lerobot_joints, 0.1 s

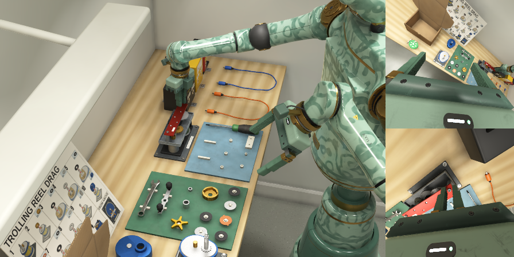R joints 49 40 -42 56 87 -101 -103, 517 -435 123, 0 1 -100, -68 -74 -1, 14. L joints 64 79 -26 137 118 -104 -90, 391 306 518, 66 -17 -73, -2 -98 21, 110. Torso joints 473. Base. Camera 636 1298 1396, -7 -77 -63, -99 10 -1
{"right_j1.pos": 48.7, "right_j2.pos": 40.4, "right_j3.pos": -42.3, "right_j4.pos": 55.7, "right_j5.pos": 87.2, "right_j6.pos": -101.4, "right_j7.pos": -102.7, "right_grip.pos": 13, "left_j1.pos": 64.2, "left_j2.pos": 79.1, "left_j3.pos": -25.8, "left_j4.pos": 136.5, "left_j5.pos": 117.9, "left_j6.pos": -103.8, "left_j7.pos": -89.7, "left_grip.pos": 100, "t1.pos": 472.9, "forward.pos": 0.0, "left.pos": 0.0, "turn_left.pos": 0.0}

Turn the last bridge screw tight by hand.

{"right_j1.pos": 48.8, "right_j2.pos": 40.5, "right_j3.pos": -42.5, "right_j4.pos": 55.9, "right_j5.pos": 87.3, "right_j6.pos": -101.4, "right_j7.pos": -128.4, "right_grip.pos": 13, "left_j1.pos": 64.2, "left_j2.pos": 79.1, "left_j3.pos": -25.8, "left_j4.pos": 136.5, "left_j5.pos": 117.9, "left_j6.pos": -103.8, "left_j7.pos": -89.7, "left_grip.pos": 100, "t1.pos": 472.9, "forward.pos": 0.0, "left.pos": -0.1, "turn_left.pos": 0.0}
